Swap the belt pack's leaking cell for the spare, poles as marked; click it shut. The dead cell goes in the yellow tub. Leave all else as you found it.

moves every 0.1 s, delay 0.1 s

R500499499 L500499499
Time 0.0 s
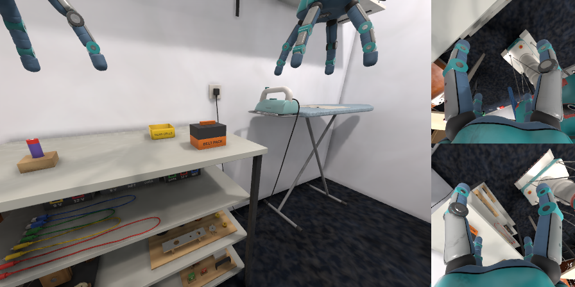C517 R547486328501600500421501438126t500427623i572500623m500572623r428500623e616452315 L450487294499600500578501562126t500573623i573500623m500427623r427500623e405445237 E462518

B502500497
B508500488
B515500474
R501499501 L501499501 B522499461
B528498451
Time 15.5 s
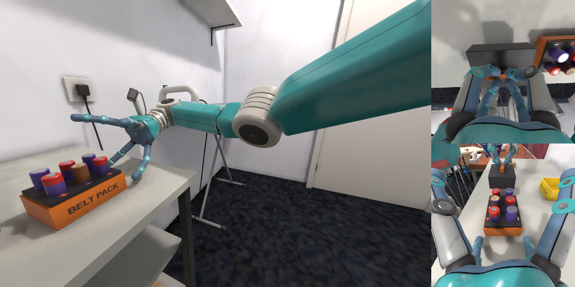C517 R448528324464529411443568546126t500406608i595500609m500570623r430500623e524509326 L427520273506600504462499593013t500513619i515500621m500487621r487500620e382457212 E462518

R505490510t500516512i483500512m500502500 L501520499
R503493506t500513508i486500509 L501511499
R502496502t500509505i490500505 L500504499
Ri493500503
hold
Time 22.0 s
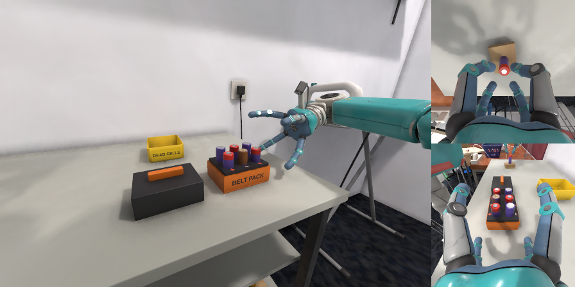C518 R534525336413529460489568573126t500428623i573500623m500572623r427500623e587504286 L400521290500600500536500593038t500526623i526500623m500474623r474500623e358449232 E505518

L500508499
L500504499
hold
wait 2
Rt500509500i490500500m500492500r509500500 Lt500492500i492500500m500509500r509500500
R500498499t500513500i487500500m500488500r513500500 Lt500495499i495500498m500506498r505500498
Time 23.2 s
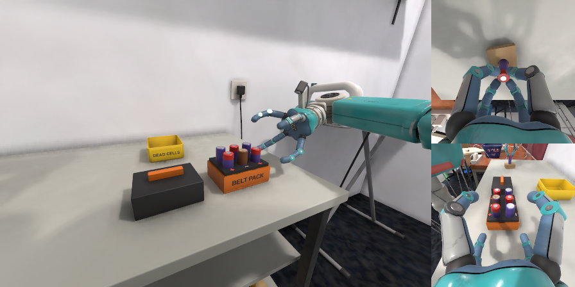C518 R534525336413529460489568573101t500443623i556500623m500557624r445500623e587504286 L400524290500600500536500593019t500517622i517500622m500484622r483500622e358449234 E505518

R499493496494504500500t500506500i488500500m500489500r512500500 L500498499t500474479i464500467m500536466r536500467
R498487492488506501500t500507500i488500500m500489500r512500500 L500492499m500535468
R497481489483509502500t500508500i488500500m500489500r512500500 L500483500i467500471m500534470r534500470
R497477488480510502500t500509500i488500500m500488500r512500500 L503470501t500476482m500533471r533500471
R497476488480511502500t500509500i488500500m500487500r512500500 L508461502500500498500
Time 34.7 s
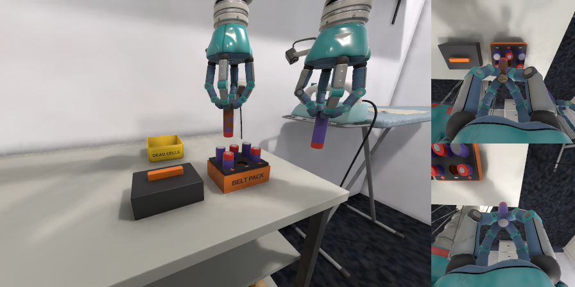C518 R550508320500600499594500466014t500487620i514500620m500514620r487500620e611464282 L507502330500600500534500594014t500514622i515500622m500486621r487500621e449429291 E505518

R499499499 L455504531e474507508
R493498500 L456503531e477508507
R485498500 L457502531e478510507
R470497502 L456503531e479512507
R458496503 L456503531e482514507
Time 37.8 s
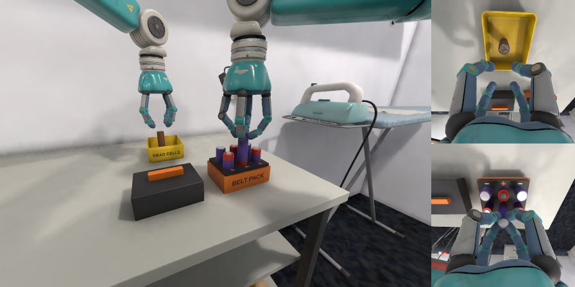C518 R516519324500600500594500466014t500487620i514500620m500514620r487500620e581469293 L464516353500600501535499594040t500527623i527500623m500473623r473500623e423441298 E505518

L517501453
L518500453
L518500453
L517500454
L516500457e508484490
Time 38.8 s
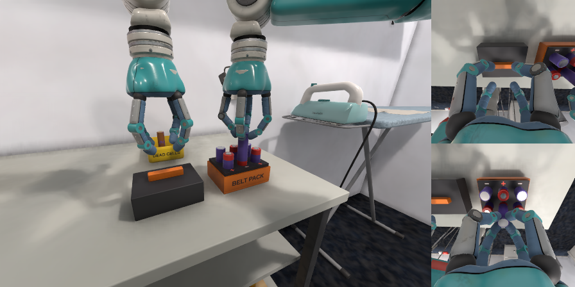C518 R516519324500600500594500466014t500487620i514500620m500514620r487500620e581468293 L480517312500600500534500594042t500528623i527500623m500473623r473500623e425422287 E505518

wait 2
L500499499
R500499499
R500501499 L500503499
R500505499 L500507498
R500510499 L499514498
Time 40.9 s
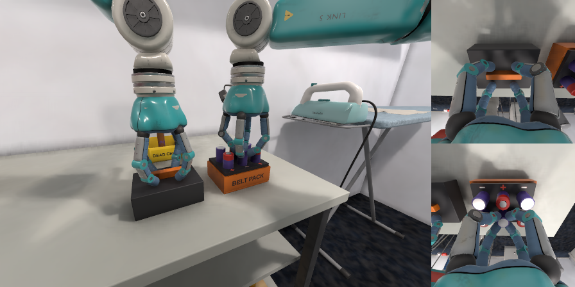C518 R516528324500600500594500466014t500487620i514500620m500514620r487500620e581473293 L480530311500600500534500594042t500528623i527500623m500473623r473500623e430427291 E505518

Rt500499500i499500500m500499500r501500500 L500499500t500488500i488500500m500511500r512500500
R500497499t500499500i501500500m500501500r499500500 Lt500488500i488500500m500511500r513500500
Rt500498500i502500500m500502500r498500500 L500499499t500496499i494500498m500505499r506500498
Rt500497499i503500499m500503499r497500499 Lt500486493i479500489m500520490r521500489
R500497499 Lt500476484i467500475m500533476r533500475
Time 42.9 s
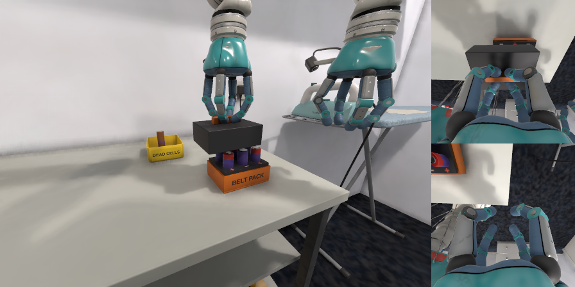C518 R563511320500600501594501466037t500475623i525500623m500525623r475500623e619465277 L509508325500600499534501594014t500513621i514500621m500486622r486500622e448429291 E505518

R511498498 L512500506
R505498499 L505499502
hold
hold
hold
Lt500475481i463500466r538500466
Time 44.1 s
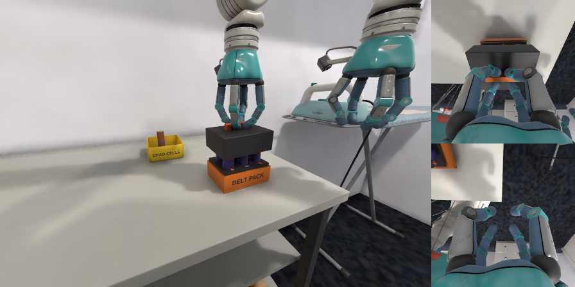C518 R567511320500600500594500466037t500475623i525500623m500525623r475500623e623465273 L514513326501600501536499593014t500513621i514500622m500486622r486500622e453434293 E505518

L499511496
L499508498
L500504499
L501500501
L502498504
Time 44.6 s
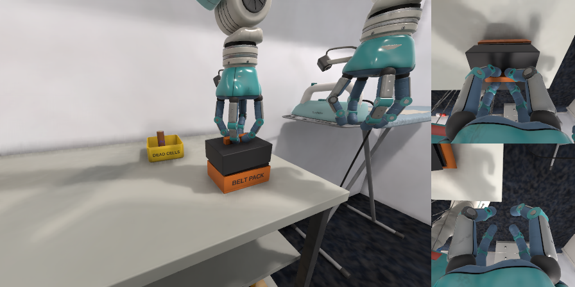C518 R567511320500600500594500466037t500475623i525500623m500525623r475500623e623465273 L514518325502600505536495593014t500513621i514500622m500486622r486500622e453434293 E505518

L502499504
L501500503499500500500
L501500503497500501500
L501502503494500501500
L501503503494500501500
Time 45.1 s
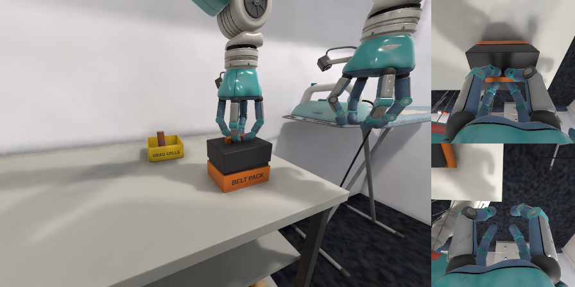C518 R567511320500600501594500466037t500475623i525500623m500525623r475500623e623465274 L514519327501600501536499593014t500513621i514500622m500486622r486500622e455437294 E505518

L500501501497500501500
L500499500499500501500
hold
hold
L499502499
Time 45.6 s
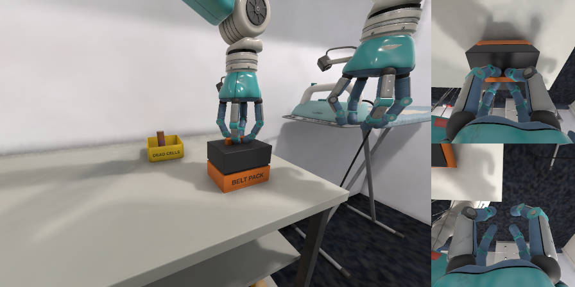C518 R567511320500600500594500466037t500475623i525500623m500525623r475500623e623465274 L515520328500600495536504593014t500513621i514500622m500486622r486500622e456441295 E505518

L499506499
L500507499
L500509499
L500511499t500475482i463499467m500538464
L499511499t500474480i463500466m500537467
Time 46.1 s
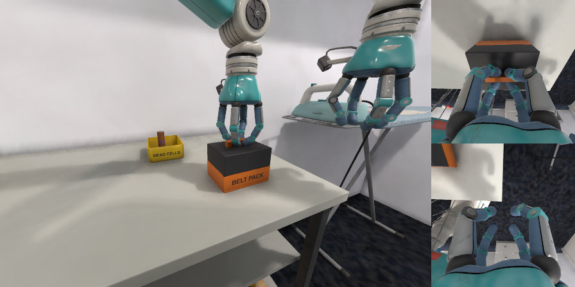C518 R567511320500600501594500466037t500475623i525500623m500525623r475500623e623465274 L515521328500600496536503593014t500513621i514500621m500486621r486500622e456441296 E505518

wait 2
L499508499
L499504499
L499501499
L499498499
L499496499
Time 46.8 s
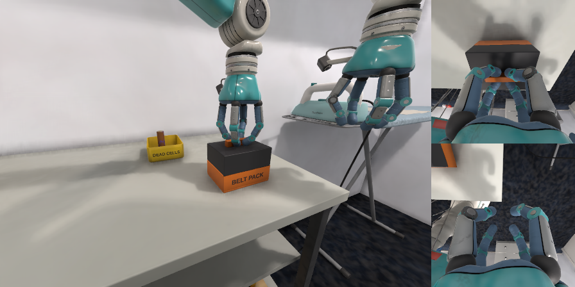C518 R567511320500600500594500466037t500475623i525500623m500525623r475500623e623465274 L515521328500600496536504593014t500513621i514500621m500486622r486500622e456441296 E505518

L500495499
hold
L501495499
hold
hold
L500497499t500480486i469500477m500530477r531500476
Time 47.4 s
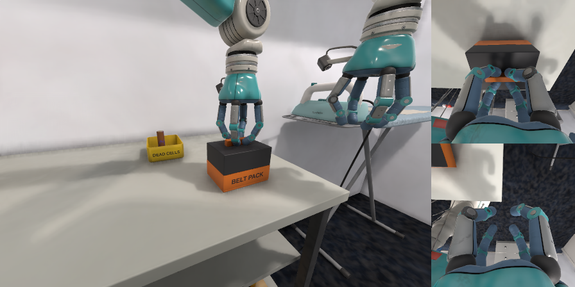C518 R567511320500600500594500466037t500475623i525500623m500525623r475500623e623465273 L514520328500600496536504593014t500513621i514500622m500486622r486500622e456441295 E505518

L500498499t500493496i488500494m500512494r512500494
Lt500501500i501500500m500499500r499500500
Lt500502500i502500500m500498500r498500500
L500496499t500502500i503500500m500497500r497500500
L500495499t500503500i504500500m500496500r497500500
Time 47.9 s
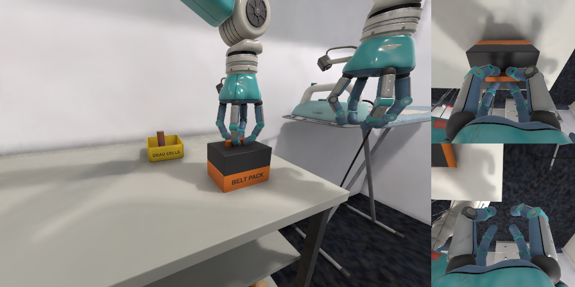C518 R567511320500600500594500466037t500475623i525500623m500525623r475500623e623465273 L515520328500600496535504593019t500516622i516500622m500483622r484500623e456441295 E505518

L500491499t500514500i514500500m500486500r486500500
L499485498t500518500i515500500m500485500r484500500
L496475495t500512501i512500501m500489501r488500501
L491467489e488476492
L486467482e482470489
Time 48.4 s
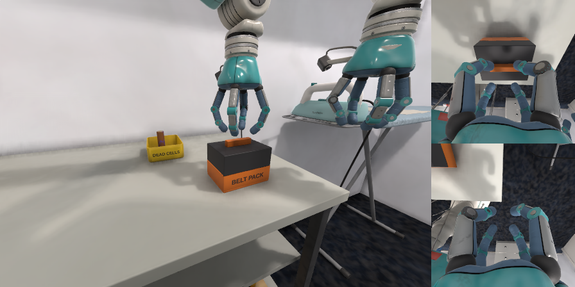C518 R567511320500600500594500466037t500475623i525500623m500525623r475500623e623465273 L513512326500600496535504593049t500532622i530500623m500469623r469500623e454437294 E505518

L483472478e479472489
L486480482499500500500e482480491
L491486488
L495493493
hold
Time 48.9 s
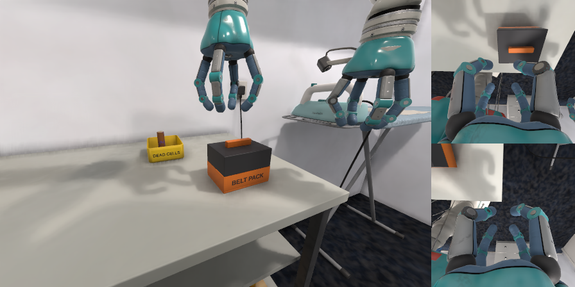C518 R567512320500600500594500466037t500475623i525500623m500525623r475500623e623465273 L507501318500600496536504593050t500532623i531500623m500468623r468500623e445425289 E505518

hold
hold
hold
hold
hold
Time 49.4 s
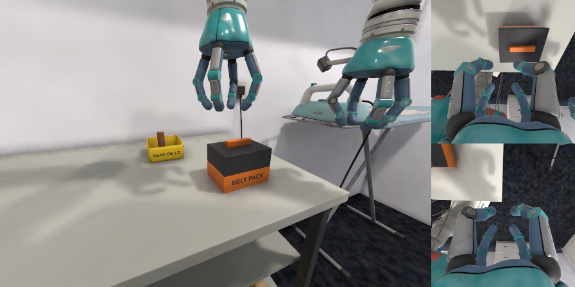C518 R567512320500600500594500466037t500475623i525500623m500525623r475500623e623465273 L507501318500600495536504593050t500532623i531500623m500468623r468500623e445425289 E505518

hold
hold
hold
hold
hold
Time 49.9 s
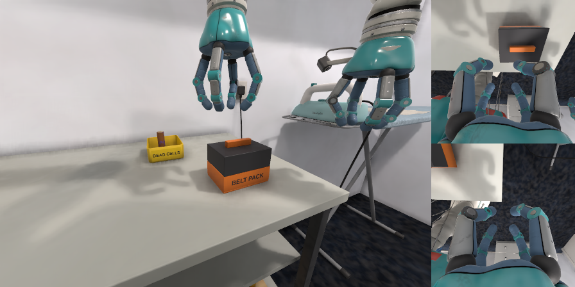C518 R567512320500600500594500466037t500475623i525500623m500525623r475500623e623465273 L507501318500600495536504593050t500532623i531500623m500468623r468500623e445425289 E505518

done
